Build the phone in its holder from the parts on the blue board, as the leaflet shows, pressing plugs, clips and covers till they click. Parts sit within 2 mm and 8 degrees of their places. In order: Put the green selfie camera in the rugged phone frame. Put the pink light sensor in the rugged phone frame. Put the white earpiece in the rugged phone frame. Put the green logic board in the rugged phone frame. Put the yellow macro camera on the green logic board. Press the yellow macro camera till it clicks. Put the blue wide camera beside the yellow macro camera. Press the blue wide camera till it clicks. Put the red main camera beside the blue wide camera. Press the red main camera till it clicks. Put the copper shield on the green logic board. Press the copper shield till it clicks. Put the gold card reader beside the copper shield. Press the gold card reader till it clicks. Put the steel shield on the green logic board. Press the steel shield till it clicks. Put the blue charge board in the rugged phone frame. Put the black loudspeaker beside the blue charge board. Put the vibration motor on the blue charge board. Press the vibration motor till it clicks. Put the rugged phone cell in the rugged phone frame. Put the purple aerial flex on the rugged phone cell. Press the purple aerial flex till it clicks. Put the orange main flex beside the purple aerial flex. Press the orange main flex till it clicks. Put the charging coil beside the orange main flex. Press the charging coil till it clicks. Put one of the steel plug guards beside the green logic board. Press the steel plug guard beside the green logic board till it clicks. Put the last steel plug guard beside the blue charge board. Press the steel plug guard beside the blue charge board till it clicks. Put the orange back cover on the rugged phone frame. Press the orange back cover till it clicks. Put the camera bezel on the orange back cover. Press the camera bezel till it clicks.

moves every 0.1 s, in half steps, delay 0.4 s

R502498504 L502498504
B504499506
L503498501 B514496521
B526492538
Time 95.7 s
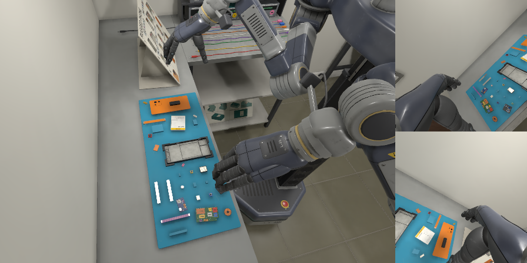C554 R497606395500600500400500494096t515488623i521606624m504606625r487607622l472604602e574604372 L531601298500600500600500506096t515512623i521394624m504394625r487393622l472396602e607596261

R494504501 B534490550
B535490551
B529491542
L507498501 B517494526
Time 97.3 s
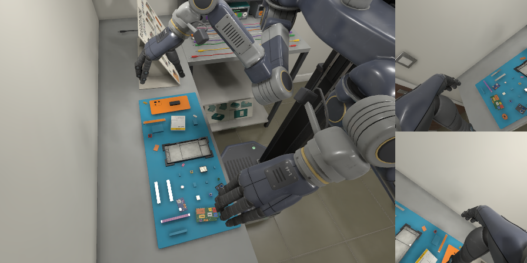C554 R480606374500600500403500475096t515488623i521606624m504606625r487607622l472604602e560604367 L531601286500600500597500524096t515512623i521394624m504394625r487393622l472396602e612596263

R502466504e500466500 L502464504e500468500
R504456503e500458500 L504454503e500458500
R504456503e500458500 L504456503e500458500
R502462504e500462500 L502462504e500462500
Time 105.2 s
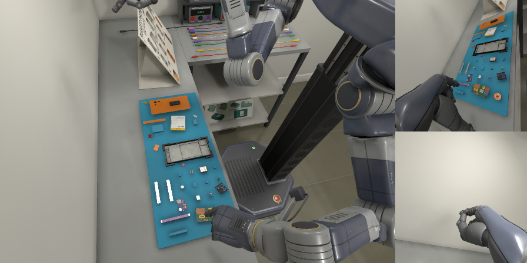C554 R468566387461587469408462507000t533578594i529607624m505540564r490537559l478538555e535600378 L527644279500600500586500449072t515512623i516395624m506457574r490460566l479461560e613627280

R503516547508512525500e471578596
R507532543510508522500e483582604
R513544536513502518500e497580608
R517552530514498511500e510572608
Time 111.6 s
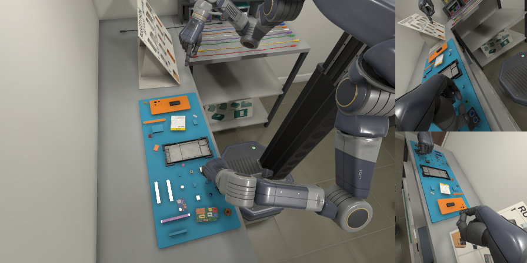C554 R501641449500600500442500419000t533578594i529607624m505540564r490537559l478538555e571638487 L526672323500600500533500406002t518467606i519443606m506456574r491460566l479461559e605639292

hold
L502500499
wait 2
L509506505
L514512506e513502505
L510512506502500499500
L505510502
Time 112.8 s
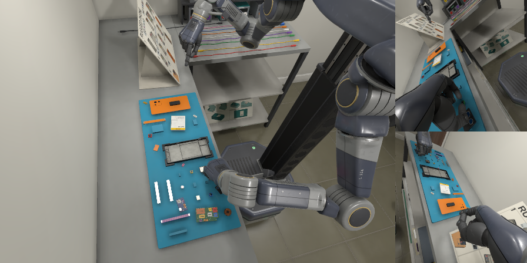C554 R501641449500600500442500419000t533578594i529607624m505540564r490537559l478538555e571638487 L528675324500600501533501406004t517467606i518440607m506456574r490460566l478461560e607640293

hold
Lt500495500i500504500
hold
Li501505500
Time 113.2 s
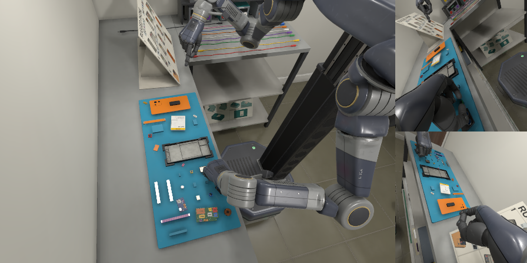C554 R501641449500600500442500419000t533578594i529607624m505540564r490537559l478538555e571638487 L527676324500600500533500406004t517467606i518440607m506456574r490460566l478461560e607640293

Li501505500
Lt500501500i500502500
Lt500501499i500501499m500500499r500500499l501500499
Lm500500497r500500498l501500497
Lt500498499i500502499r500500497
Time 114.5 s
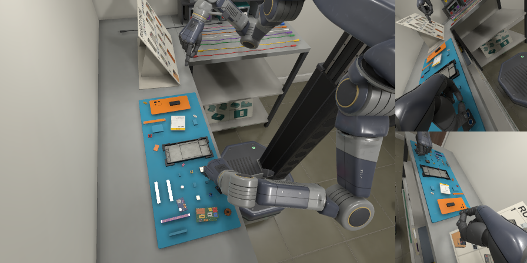C554 R501641449500600500442500419000t533578594i529607624m505540564r490537559l478538555e571638487 L528674324500600500533500406000t517464606i519445608m506456569r490459561l479460556e607640292

L436494538505500502500
L428494544506498504500
L424496545506498504500
L424498545506500504500
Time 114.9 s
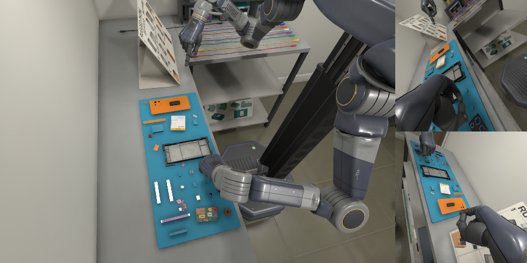C554 R501641449500600500442500419000t533578594i529607624m505540564r490537559l478538555e571638487 L520671328500600502533502406000t517464606i519445608m507456568r490459561l479460555e599639290

L422500546508500503500e423480506
L422502546508498503500e425478510
L426506545506498504500
L432508539506498504500
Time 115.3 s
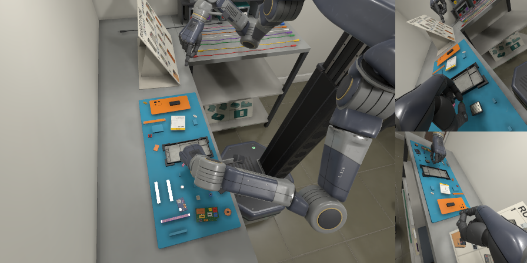C554 R501641449500600500442500419000t533578594i529607624m505540564r490537559l478538555e571638487 L505671337499600506533506406000t517464606i519445608m507456568r490459561l479460555e587637290

L445508533
L459508524504500503500
L476506514
L491502504
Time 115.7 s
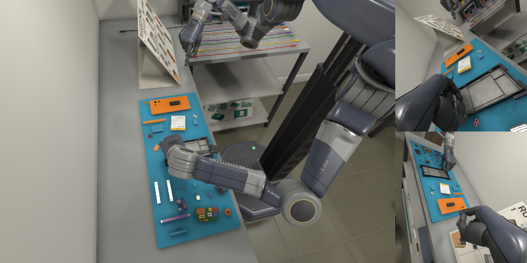C554 R501641449500600500442500419000t533578594i529607624m505540564r490537559l478538555e571638487 L489672347498599512534512407000t517464606i519445608m507456568r490459561l479460555e570632293

L500500500
hold
hold
hold
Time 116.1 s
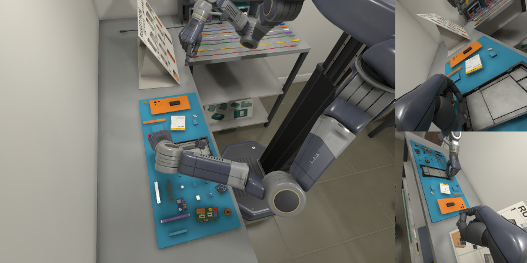C554 R501641449500600500442500419000t533578594i529607624m505540564r490537559l478538555e571638487 L480673352497599514534514407000t517464606i519445608m507456568r490459561l479460555e561630297

L502504499498500505500
L503508501496500511500
L504510503496500511500
L503508501496500511500
L503506501498500510500
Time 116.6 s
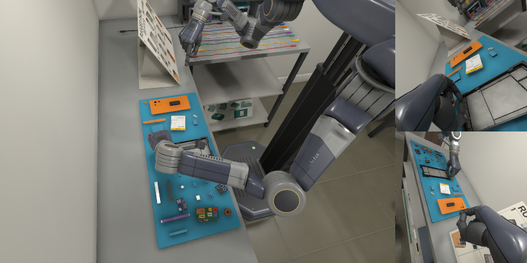C554 R501641449500600500442500419000t533578594i529607624m505540564r490537559l478538555e571638487 L480673352496599514534514407000t517464606i519445608m507456568r490459561l479460555e561630297

L502504499499500507500
hold
L503500501
hold
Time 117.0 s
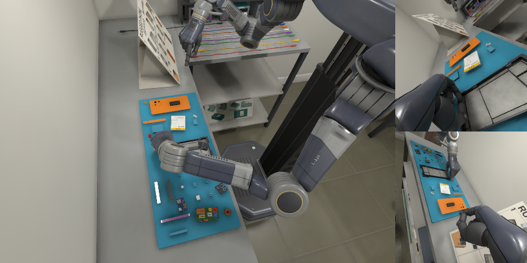C554 R501641449500600500442500419000t533578594i529607624m505540564r490537559l478538555e571638487 L480676352487599511533514407000t517464606i519445608m507456568r490459561l479460555e565633297

hold
Li500501500
Lt500499500
Lt500501500i500499500
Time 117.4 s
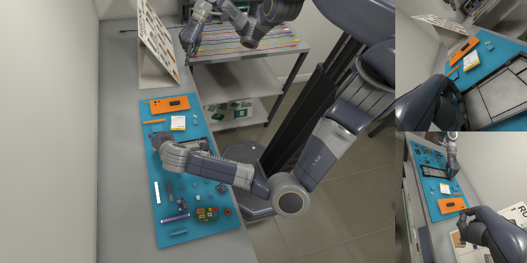C554 R501641449500600500442500419000t533578594i529607624m505540564r490537559l478538555e571638487 L480676352486598510532514407000t517464606i519445608m507456568r490459561l479460555e565633297

L502500499t500503500i500498500
Lt500504501i499496500
Lt500502500i499496500
hold
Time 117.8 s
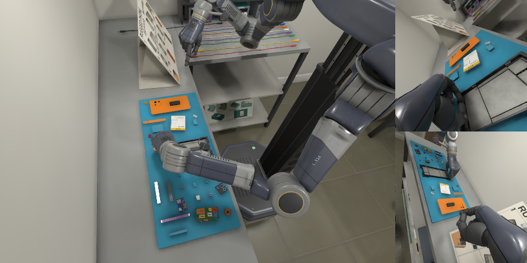C554 R501641449500600500442500419000t533578594i529607624m505540564r490537559l478538555e571638487 L480676352486598511532515407000t517465607i519446608m507456568r490459561l479460555e565633298

Li499497500
R503500496
R502504481 L502494499i499497501
R502508463500498500500 L502488499
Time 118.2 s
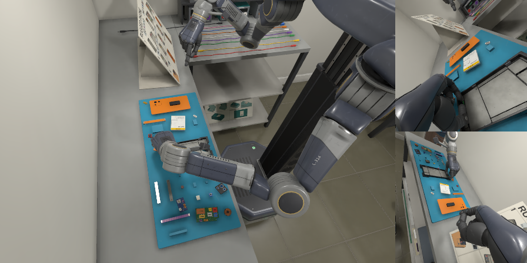C554 R501641449500600500442500419000t533578594i529607624m505540564r490537559l478538555e571638487 L480676352486598511532515407003t517467607i518442607m507456568r490459561l479460555e565633298

R503516441 L502480499i500498501m500500501r500500501l500500501
R502522421500498500500 L505476496498498501500m500500504r500500502l500500502
R501524406e478516473 L515482480497500499500m500501505e510492484
R501526397500498500500e474514473 L529490459498500496500r500500502l500500502e520494477
R502528394500496500500e470514470 L544492439497500493500i500501500m500500502r500500502l500500502
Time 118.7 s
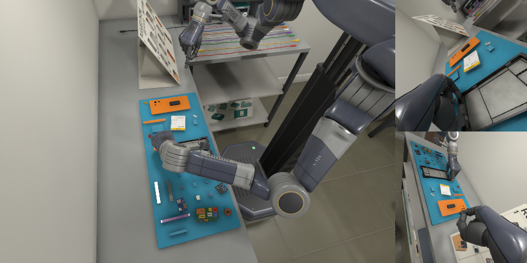C554 R501642444500600500443500418000t533578594i529607624m505540564r490537559l478538555e569640485 L480675352486598510532514406004t517467607i518439608m507456568r490459561l479460555e565633297

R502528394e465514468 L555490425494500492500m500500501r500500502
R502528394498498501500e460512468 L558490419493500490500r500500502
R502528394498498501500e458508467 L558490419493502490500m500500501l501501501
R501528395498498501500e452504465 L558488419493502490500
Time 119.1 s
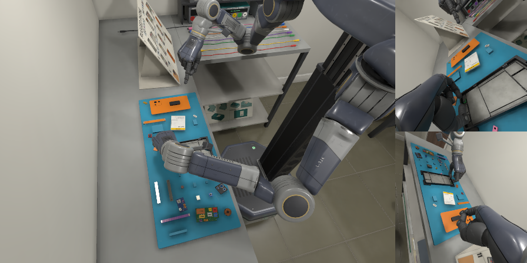C554 R501648423501600500444501417000t533578594i529607624m505540564r490537559l478538555e563643478 L484671346488599509533512406004t517467606i518439608m507457573r490459563l478460557e570632292

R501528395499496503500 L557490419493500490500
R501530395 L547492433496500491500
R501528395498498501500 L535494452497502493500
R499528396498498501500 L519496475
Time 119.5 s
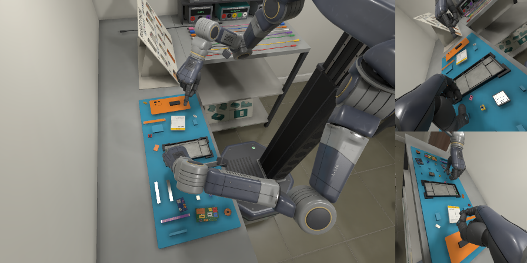C554 R501655400501600500446501416000t533578594i529607624m505540564r490537559l478538555e554645471 L497669328494600504533506406004t517467606i518439608m507457574r490459566l479460559e581631286

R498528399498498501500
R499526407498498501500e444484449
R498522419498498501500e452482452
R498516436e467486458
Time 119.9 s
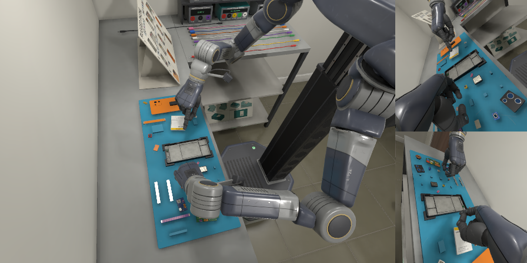C554 R501661376500600500448500415000t533578594i529607624m505540564r490537559l478538555e541644461 L506668315500600501533501406004t517467606i518439608m507457574r490459566l479461559e586631284

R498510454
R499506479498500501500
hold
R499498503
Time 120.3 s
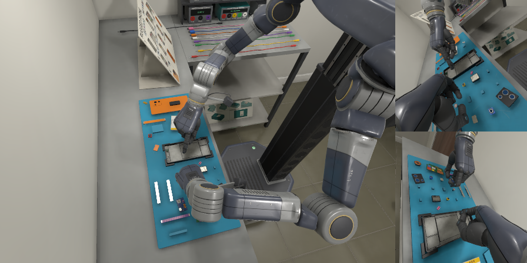C554 R502667357500600500449500414000t533578594i529607624m505540564r490537559l478538555e531641450 L506668315500600501533501406004t517467606i518439608m507457574r490459566l479461559e586631284

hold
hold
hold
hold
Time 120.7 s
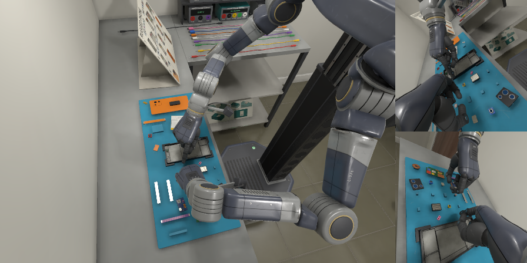C554 R501668352500600500449500414000t533578594i529607624m505540564r490537559l478538555e530640448 L506668315500600501533501406004t517467606i518439608m507457574r490459566l479461559e586631284

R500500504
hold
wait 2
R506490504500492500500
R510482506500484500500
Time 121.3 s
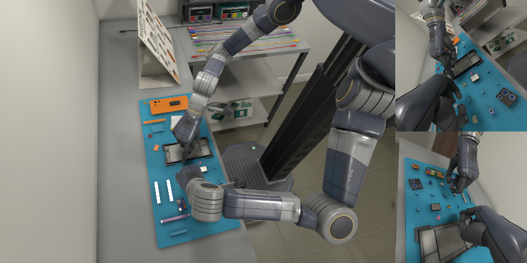C554 R501668352500600500449500414000t533578594i529607624m505540564r490537559l478538555e530640448 L506668315500600501533501406004t517467606i518439608m507457574r490459566l479461559e586631284

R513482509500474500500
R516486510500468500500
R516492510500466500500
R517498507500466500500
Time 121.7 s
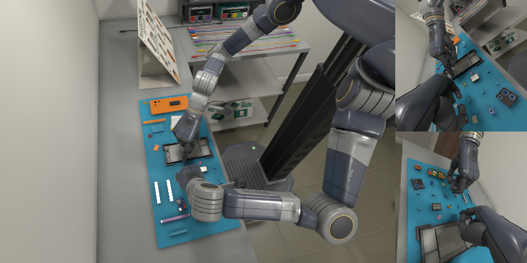C554 R502667353500600500454500411000t533578594i529607624m505540564r490537559l478538555e529640449 L506668315500600501533501406004t517467606i518439608m507457574r490459566l479461559e586631284

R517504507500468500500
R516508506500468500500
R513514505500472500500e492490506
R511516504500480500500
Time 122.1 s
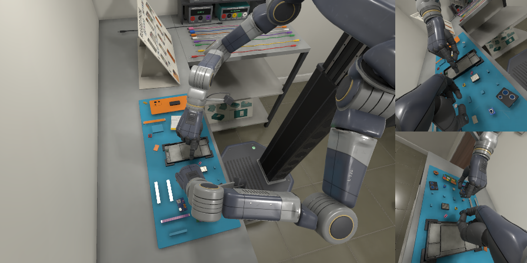C554 R505665354500600500478500402000t533578594i529607624m505540564r490537559l478538555e528638452 L506668315500600501533501406004t517467606i518439608m507457574r490459566l479461559e586631284

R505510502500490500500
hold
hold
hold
